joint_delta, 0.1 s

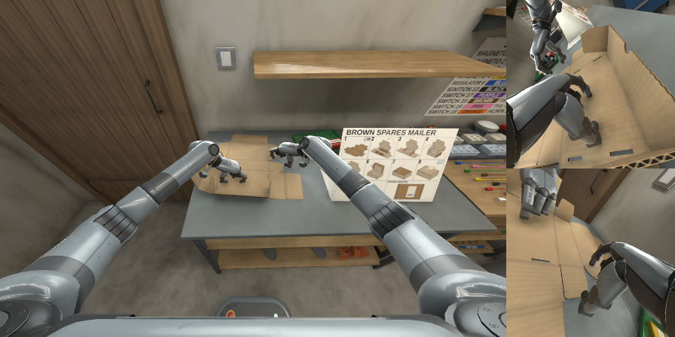R joints 42 31 -34 66 77 -45 -38, 710 -130 835, 16 20 -97, 61 75 26, 34, tips 17 11 112, 27 81 113, 6 44 75, -13 40 66. L joints 40 32 -40 77 79 -65 -52, 603 91 806, 0 -2 -100, -16 99 -2, 32, tips 15 -14 110, 27 -81 113, 6 -44 75, -13 -41 67. Torso joints 669. Base. Head 0 48. Camera 122 0 1423, 67 0 -74, 0 -100 0

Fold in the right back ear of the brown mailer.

R520472502428525504448501t500500500i500500500m500500500r500500501 L499484490463499511478499t500497502i500496503m500500499r500500500 T499 B500500500
